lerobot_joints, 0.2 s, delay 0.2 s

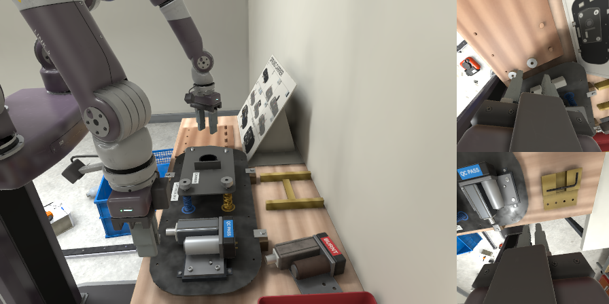R joints 25 22 23 109 0 26 -26, 376 -336 140, 0 0 -100, 1 -100 0, 13. L joints 10 32 33 91 1 25 41, 440 254 70, 0 -1 -100, 79 -61 0, 41. Torso joints 763. Base. Camera 512 -696 497, -1 88 -48, 100 -2 -5
{"right_j1.pos": 25.1, "right_j2.pos": 21.5, "right_j3.pos": 23.0, "right_j4.pos": 108.9, "right_j5.pos": 0.3, "right_j6.pos": 26.3, "right_j7.pos": -25.8, "right_grip.pos": 13, "left_j1.pos": 10.0, "left_j2.pos": 31.7, "left_j3.pos": 32.7, "left_j4.pos": 91.1, "left_j5.pos": 0.8, "left_j6.pos": 24.7, "left_j7.pos": 41.4, "left_grip.pos": 44, "t1.pos": 763.0, "forward.pos": 0.0, "left.pos": 0.0, "turn_left.pos": 0.0}

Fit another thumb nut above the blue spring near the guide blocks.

{"right_j1.pos": 25.1, "right_j2.pos": 21.5, "right_j3.pos": 23.0, "right_j4.pos": 109.0, "right_j5.pos": 0.2, "right_j6.pos": 26.3, "right_j7.pos": -25.8, "right_grip.pos": 14, "left_j1.pos": 11.1, "left_j2.pos": 37.2, "left_j3.pos": 34.6, "left_j4.pos": 88.1, "left_j5.pos": 0.3, "left_j6.pos": 19.9, "left_j7.pos": 53.0, "left_grip.pos": 44, "t1.pos": 763.1, "forward.pos": 0.1, "left.pos": 0.0, "turn_left.pos": 0.0}
